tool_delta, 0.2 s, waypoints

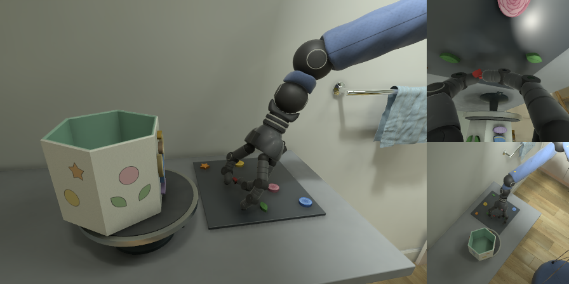R 70 371 524, -46 86 -24, 46 0 -89, 46, tips 0 -47 167, 15 -17 150, -15 59 178. Camera 408, 1 42 91, 100 -2 0

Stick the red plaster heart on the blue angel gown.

R510507498500484500490t500511501i500500500
